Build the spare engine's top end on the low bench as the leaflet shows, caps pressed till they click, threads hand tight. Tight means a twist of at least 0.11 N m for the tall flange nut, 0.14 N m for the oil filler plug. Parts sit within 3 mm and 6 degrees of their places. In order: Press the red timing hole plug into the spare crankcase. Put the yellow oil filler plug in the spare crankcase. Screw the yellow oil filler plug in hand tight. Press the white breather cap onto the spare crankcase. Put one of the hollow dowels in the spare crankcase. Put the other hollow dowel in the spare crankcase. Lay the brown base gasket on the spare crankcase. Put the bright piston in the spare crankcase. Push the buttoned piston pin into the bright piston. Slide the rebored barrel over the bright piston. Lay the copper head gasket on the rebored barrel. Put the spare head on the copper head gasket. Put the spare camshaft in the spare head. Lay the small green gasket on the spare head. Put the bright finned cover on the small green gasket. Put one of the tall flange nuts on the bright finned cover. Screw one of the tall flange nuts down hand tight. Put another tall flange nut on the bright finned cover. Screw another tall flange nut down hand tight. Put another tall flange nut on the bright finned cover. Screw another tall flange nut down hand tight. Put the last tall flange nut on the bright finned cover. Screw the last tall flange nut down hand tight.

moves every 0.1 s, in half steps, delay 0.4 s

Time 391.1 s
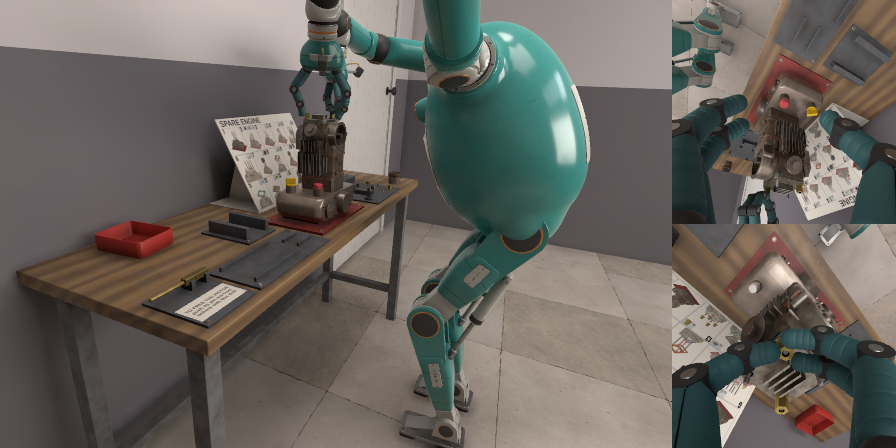C520 R499526548500600502535501406004t500489630i512506630m488513631e533476613 L492519482500597525400500500063t500541645i512461647m488461647e534459405

R500502497500560500500
R497502497500560500500t500507495m500492496e501490498
R497500497500560500500
R497500497500560500500t500508495i500498499m500491496
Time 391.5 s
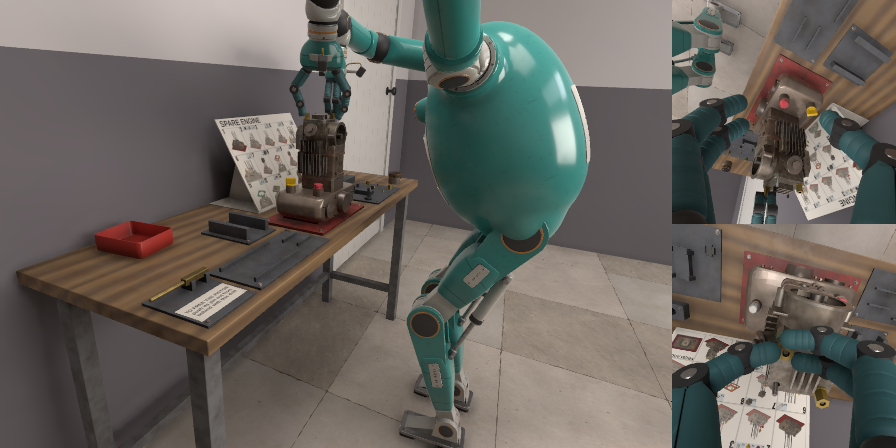C520 R499526547500600502478502403003t500489630i512505629m488513631e533475612 L492519482500597525400500500063t500541645i512461647m488461647e534459405

R497500497500558500500
R497500497500558500500t500509494i500498499m500490495
R497500497500560500500
R496502499500560500500t500510494i500498500m500489495
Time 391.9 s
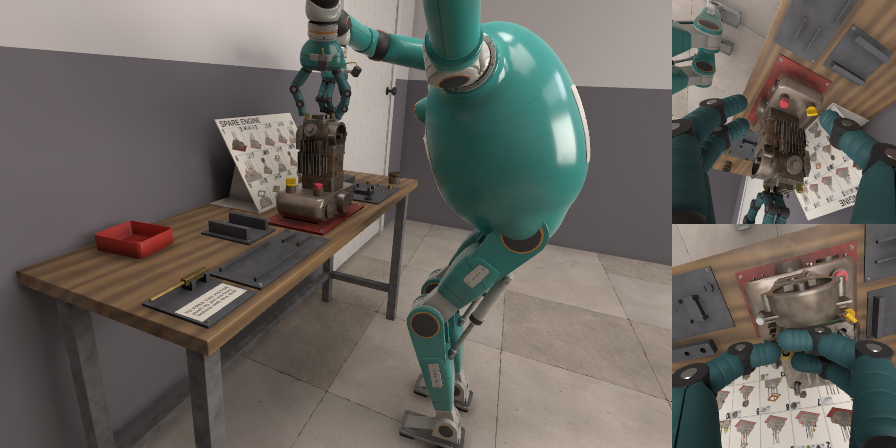C520 R499526546500600502433501425002t500489630i512504628m488513631e533474612 L492519482500597525400500500063t500541645i512461647m488461647e534459405

R496502499499560502500e501488498
R496502499499560502500t500511493i500498499m500488494
R496502499500558500500
R494502501500558500500t500512492i500497498m500486493
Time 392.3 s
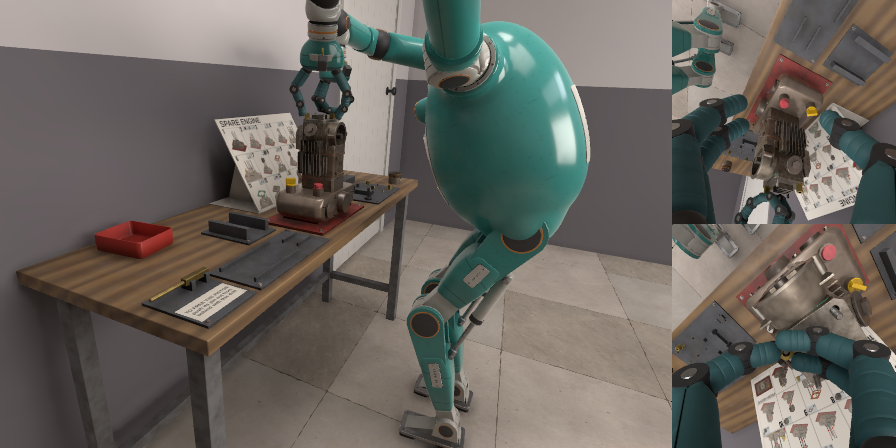C520 R499526546501600501408501461001t500489630i512502627m488513631e533473611 L492519482500597525400500500063t500541645i512461647m488461647e534458405

R496502502500556500500
R496502502500544500500t500513491m500485492
R497502500500530500500
R497502500500522500500t500514490i500497498
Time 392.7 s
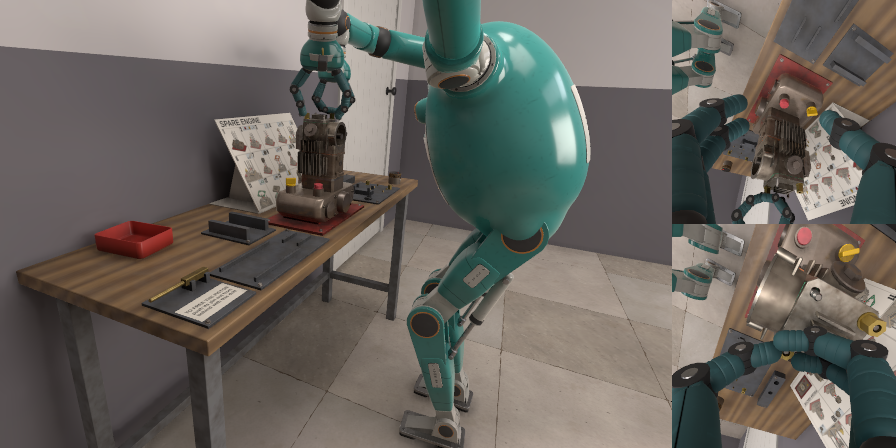C520 R498526546500600501400500498000t500489630i512500627m488513631e533471611 L492519482500597525400500500063t500541645i512461647m488461647e534459405

R497502500500520500500t500515490i500496498m500484491
R500500500500494500500
hold
Rt500516489i500495497m500482490
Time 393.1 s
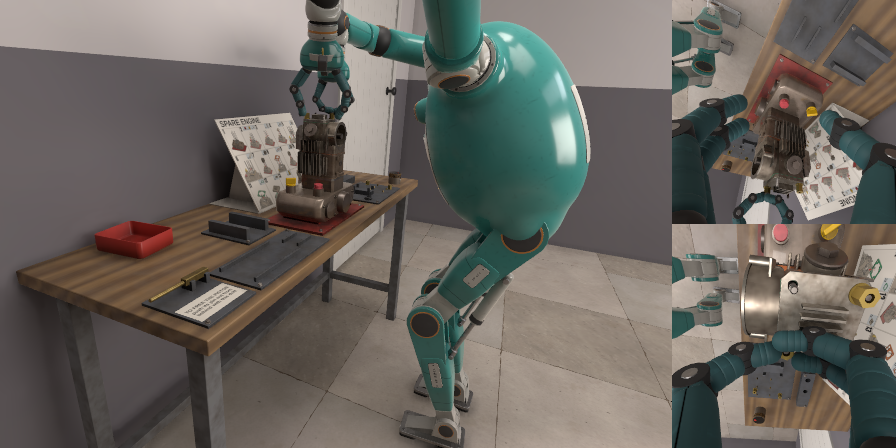C520 R498526546500600501405500530000t500490630i512500627m488513631e533470611 L492519481500597525400500500063t500541645i512461647m488461647e534459405

hold
Rt500517488i500494496m500481489
R497502500500504500500
R496502502500516500500t500518486m500479488
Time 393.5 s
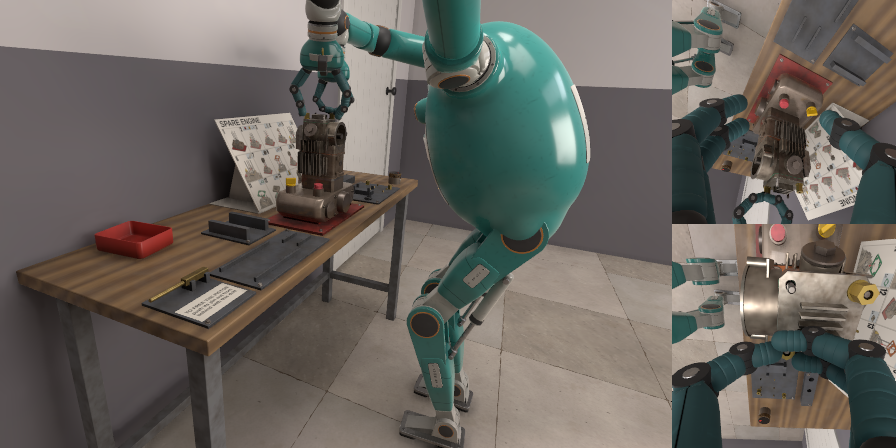C520 R498525546500600501405500531000t500490630i512499627m488514632e533470611 L492519482500597525400500500063t500541645i512461647m488461647e534459405

R495504503500528500500
R495504503500532500500t500519486i500493495
R495504503500532500500
R495504503500532500500
R495504503500528500500
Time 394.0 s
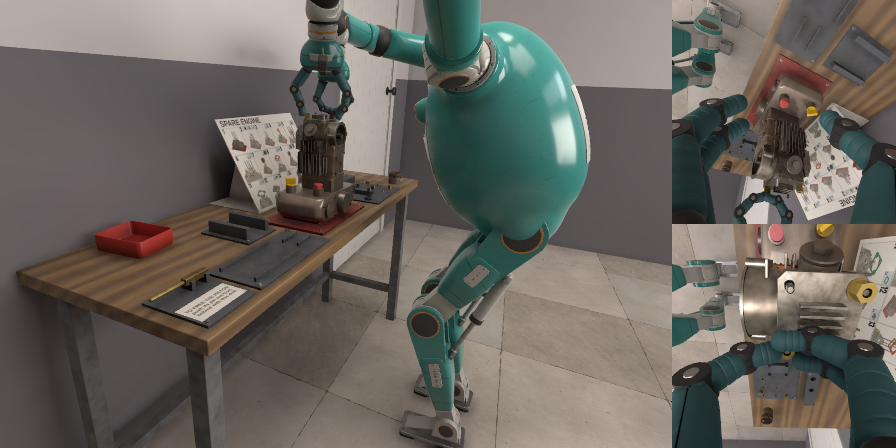C520 R498525546500600501407500536000t500490630i512499627m488514632e533470611 L492519482500597525400500500063t500541645i512461647m488461647e534459405

R496504502500516500500
hold
hold
R496504505500512500500
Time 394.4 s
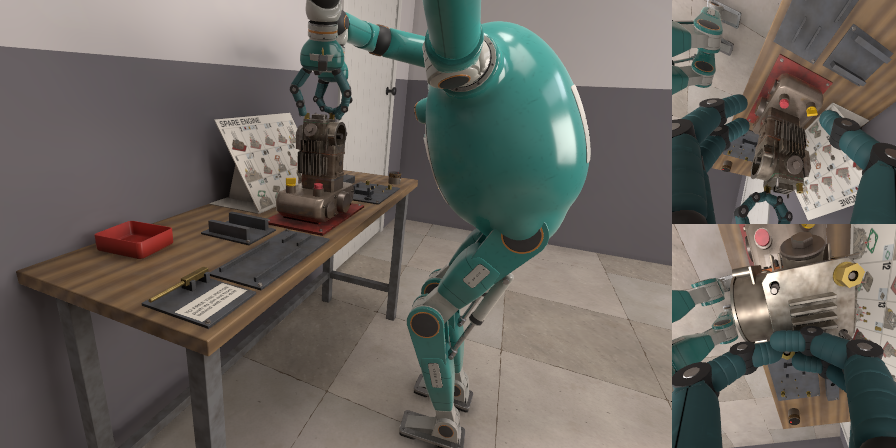C520 R498525546500600501419499558000t500490630i512498627m488514632e533470611 L492519481500597525400500500063t500541645i512461647m488461647e534459405

R495504503500524500500
R495504503500528500500
R495504503500526500500e501492498
R496504505500518500500
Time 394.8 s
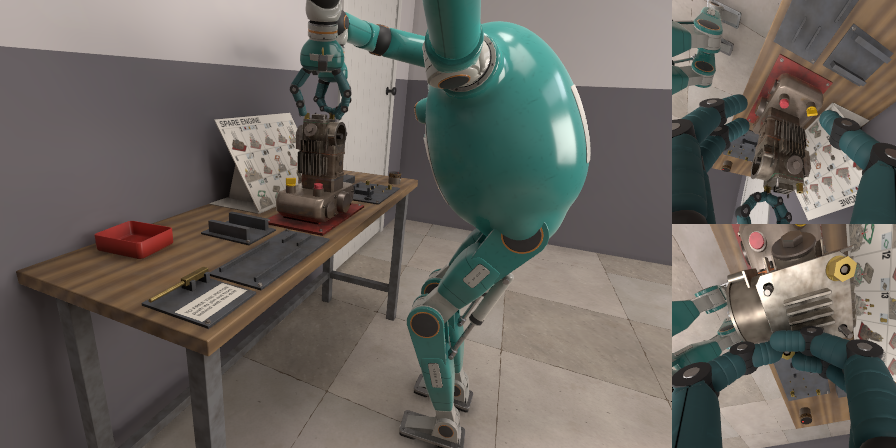C520 R497525546500600501422499562000t500490630i512498627m488514632e533470611 L492519482500597525400500500063t500541645i512461647m488461647e534459405

hold
R497504503
hold
R497504503500502500500m500478487
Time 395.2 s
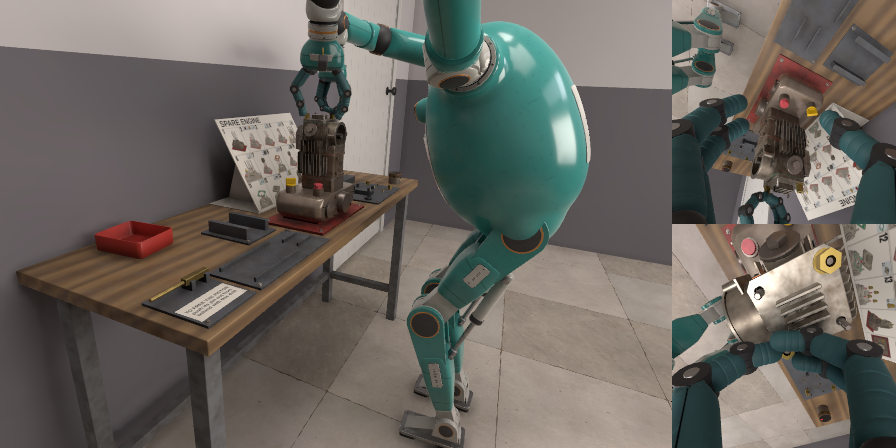C520 R497525546500600501433499574000t500490630i512498627m488514632e533469611 L492519482500597525400500500063t500541645i512461647m488461647e534459405

R497504503500512500500
R496504505500524500500
R496504505501530498500
R496504505501528498500
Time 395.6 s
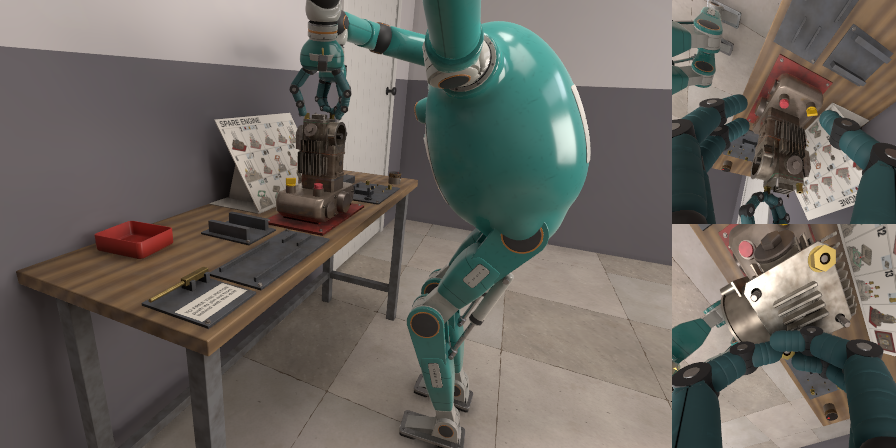C520 R497525546500600501435499576000t500490630i512498627m488514632e533468611 L492519481500597525400500500063t500541645i512461647m488461647e534458405

R497504503500518500500
hold
R497504503
hold
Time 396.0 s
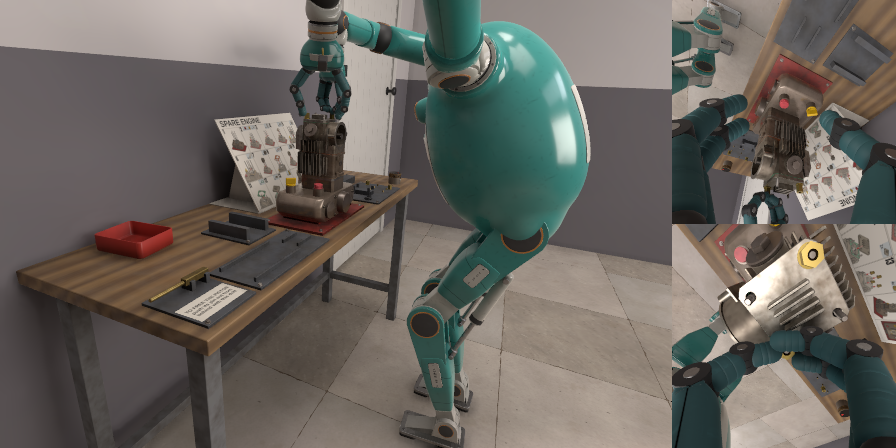C520 R497525546500600501448499586000t500490631i512498627m488514632e533468610 L492519481500597525400500500063t500541645i512461647m488461647e534458405

hold
hold
hold
hold
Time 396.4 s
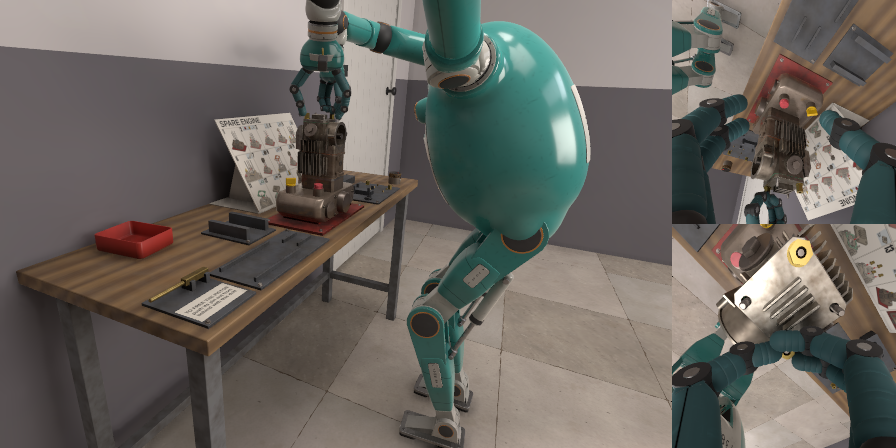C520 R497525546500600501453499588000t500490631i512498627m488514632e534468611 L492519481500597525400500500063t500541645i512461647m488461647e534458405

hold
R497504503500502500500
R497504503500504500500
hold
R497504503500504500500
hold
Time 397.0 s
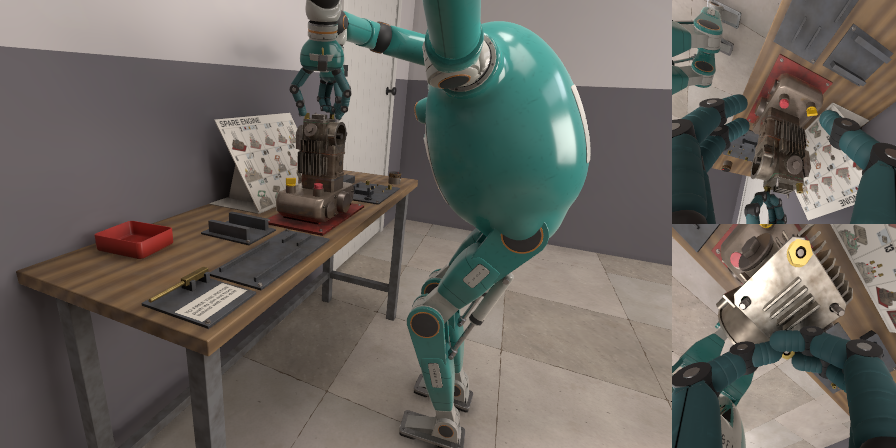C520 R497525546500600501453499588000t500490631i512498627m488514632e534468611 L492519481500597525400500500063t500541645i512461647m488461647e534458405

R497504503500504500500
hold
R497504503501504498500
R497504503501504498500
